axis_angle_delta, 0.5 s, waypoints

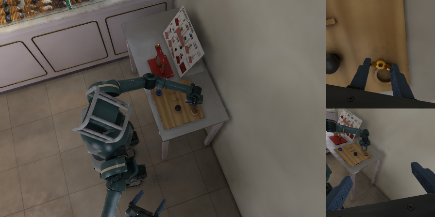R 176 -398 545, 69 60 -40, 72 -55 43, 110. L 594 161 46, 0 0 -100, 94 -35 0, 36. Base. Camera 193 -478 1819, 10 35 -93, 97 -26 1

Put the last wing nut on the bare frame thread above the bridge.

right position: 0.0 0.0 0.0
left position: -6.7 14.1 10.0; rotation: 0.01 0.16 -0.99 2.7; gripper: 2.8
base: 0.0 0.0 0.0
